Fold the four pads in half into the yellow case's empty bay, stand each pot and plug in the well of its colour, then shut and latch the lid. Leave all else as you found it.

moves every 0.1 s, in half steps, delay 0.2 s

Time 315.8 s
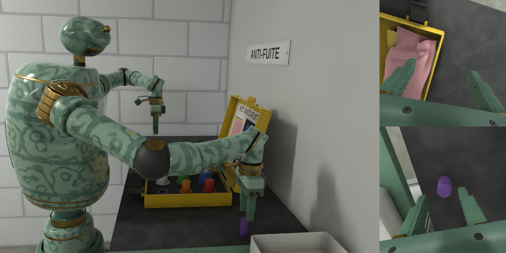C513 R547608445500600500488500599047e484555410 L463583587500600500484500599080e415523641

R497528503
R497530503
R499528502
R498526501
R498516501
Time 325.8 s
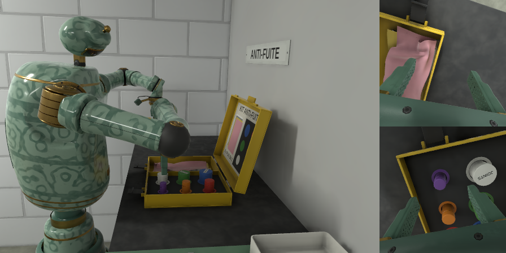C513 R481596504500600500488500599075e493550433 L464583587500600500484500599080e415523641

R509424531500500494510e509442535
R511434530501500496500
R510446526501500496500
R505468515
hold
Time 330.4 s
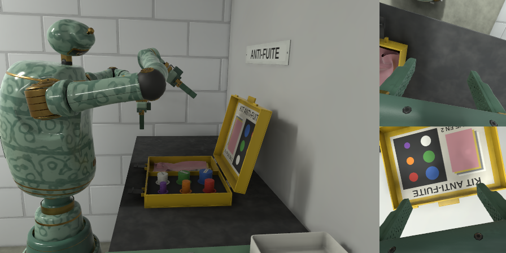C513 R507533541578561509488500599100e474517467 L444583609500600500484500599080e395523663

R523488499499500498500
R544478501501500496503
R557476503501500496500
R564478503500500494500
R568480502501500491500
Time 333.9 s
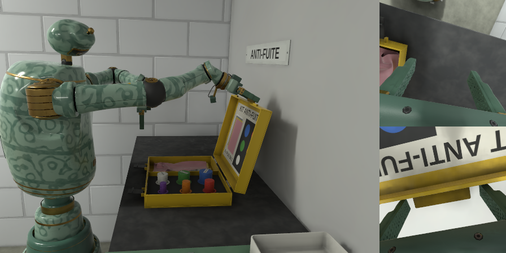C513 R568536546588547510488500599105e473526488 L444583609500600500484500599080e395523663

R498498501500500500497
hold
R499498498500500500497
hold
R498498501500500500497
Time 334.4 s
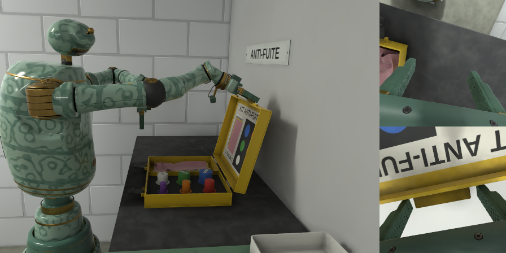C513 R568536546588547510489500599099e473526488 L444583609500600500484500599080e395523663

R498498501
R498498501500500500497
hold
R499500498499500498497
hold
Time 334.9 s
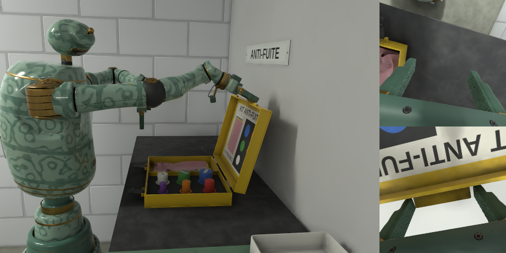C513 R568536546588547510489500599090e473526488 L444583609500600500484500599080e395523663

R499500498500500500497
R498498501
R498498501500500500497
hold
R499498498500500500497
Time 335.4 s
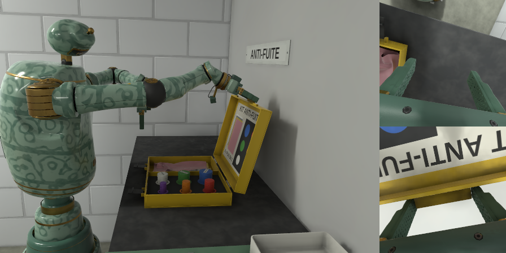C513 R568536546588546510489500599081e473526488 L444583609500600500484500599080e395523663

hold
hold
hold
R487496500501500502497
R474492497
R468490497501500502500e506496473
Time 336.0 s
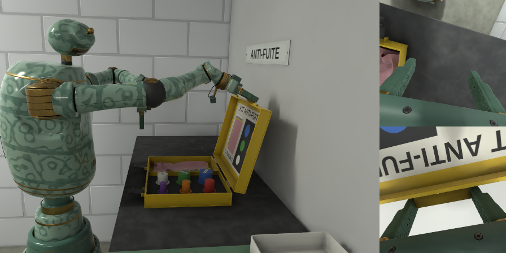C513 R567536546588547510489500599080e473526487 L444583609500600500484500599080e395523663

R463490497
R459490496499498504500
R455492497
R451492496497496505497
R444494496498496507497
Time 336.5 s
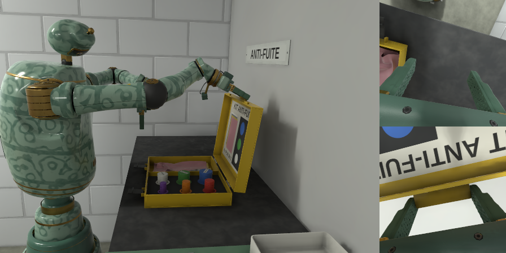C513 R559533545587548509490499600080e474526481 L444583609500600500484500599080e395523663

R439496494
R436498495497498505500
R436500495498498507497e501498477
R438504494498498507500
R439506494496498507500
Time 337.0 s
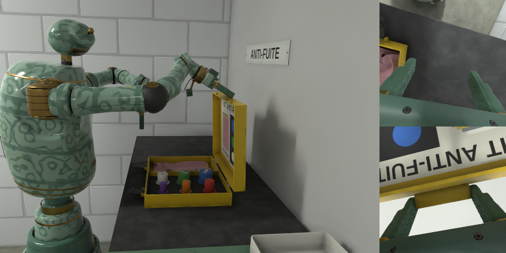C513 R543531543585551509490499599080e475528474 L443583609500600500484500599080e395523663

R442508495496498507500
R448508495496498507500
R453510496497498509500
R459510496497498509497
R463510497496498507500
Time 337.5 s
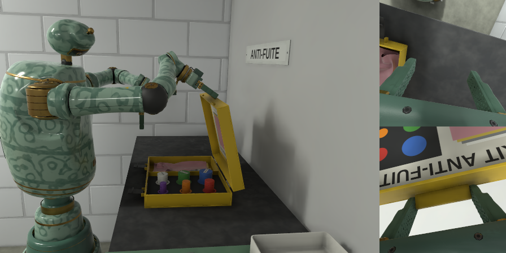C513 R526533541582557509490499599080e475528469 L443583609500600500484500599080e395523663

R468510497497498505500
R474510497497498505500
R485506498
hold
hold
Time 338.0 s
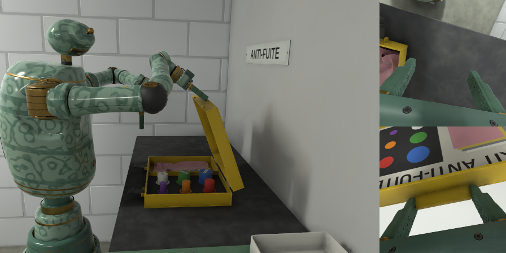C513 R518535540580560509489499599080e475527468 L443583609500600500484500599080e395523663

R489506499495498504500
R476510497494498506500
R470512497494498508500
R470512497498500507500
R465514496498500507500
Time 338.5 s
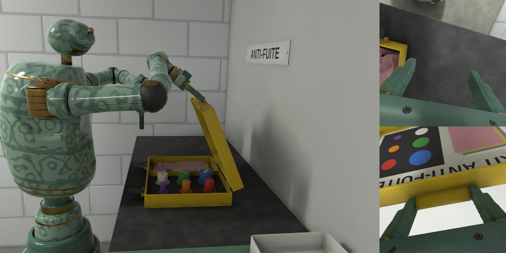C513 R514537540578562509489501599080e475527467 L443583609500600500484500599080e395523663

R461518495498500507500
R456522495498500507500
R454524493499500509500
R452528494499500511500
R450532494499500511500
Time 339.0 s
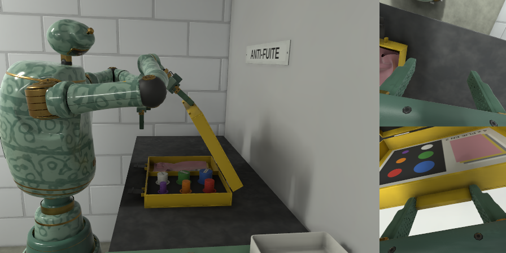C513 R502542538574567508489501599080e475522465 L443583609500600500484500599080e395523663

R450536492497500511500
R450540492497500511500
R452542494499500511500e501502502
R456542493499500511500
R460540493497498511500
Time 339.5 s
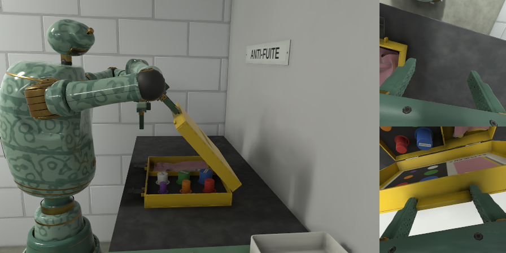C513 R489550537568573507489501599080e474518465 L443583609500600500484500599080e395523663

R462540493497498511500
R467538494497498509500
R470536492497498509500
R475532493499500509500e502516506
R479528494498502507500
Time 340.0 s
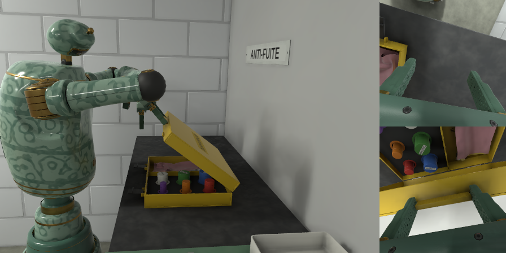C513 R478560536561579507488501599080e474519466 L443583609500600500484500599080e395523663

R481526493498500507500
R486522494
R492514494
R498506494501502502500
hold
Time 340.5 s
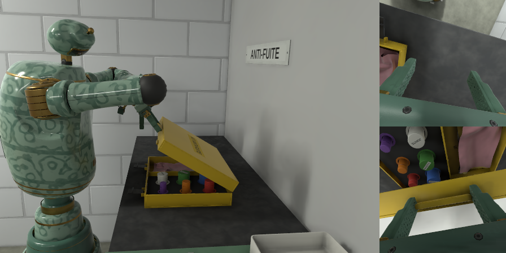C513 R473567535557582506488501599080e475522468 L443583609500600500484500599080e395523663

hold
R497508497
R493518498501502502500
R491524499501502504500
R489526497502502506500
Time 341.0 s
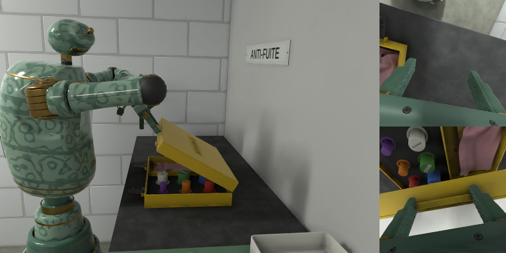C513 R472570535556583506488501599080e475522469 L443583609500600500484500599080e395523663

R487530498500502506500e503528503
R484534496500500506500e502532501
R484538496499500509500e501530504
R482542497499500509500
R482546497499500509500
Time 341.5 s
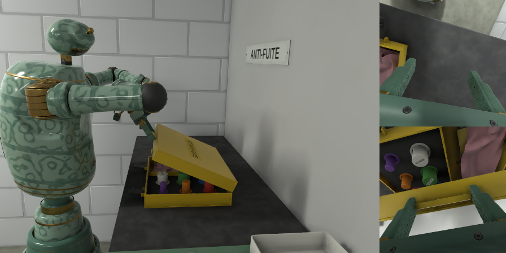C513 R467577535552585506489500599080e475527469 L443583609500600500484500599080e395523663

R482550497497500509500
R484552496499500511500
R484552496499500511500e496552495
R487548498499500509500e494552495
R489544497499500509500
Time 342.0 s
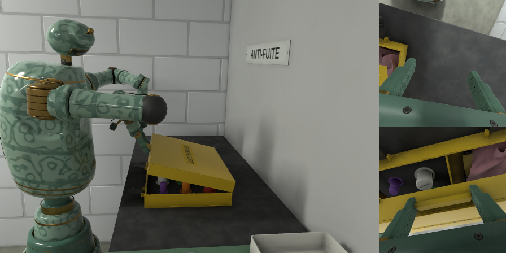C513 R462590534544590505489500599080e475537470 L443583609500600500484500599080e395523663

R491542499499500509500
R493538498499500509500
R495534497500498506500
R495530497500498506500
R498526499
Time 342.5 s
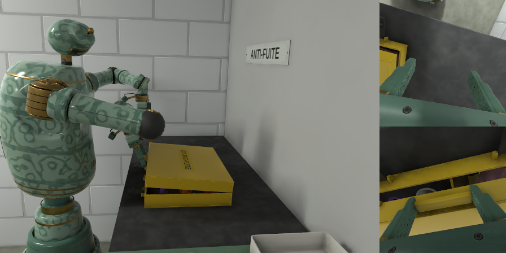C513 R459603534536593503490500599080e473550469 L443583609500600500484500599080e395523663

R498522499499500504500e491528492
R499512498e493520492
Re498508492
hold
hold
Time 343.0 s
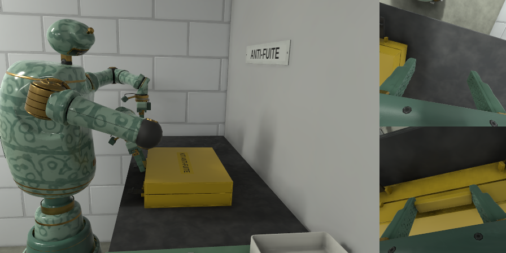C513 R458608534533594503490501599080e472555468 L444583609500600500484500599080e395523663

R499500498
hold
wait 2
R499496498500500500516
hold
hold
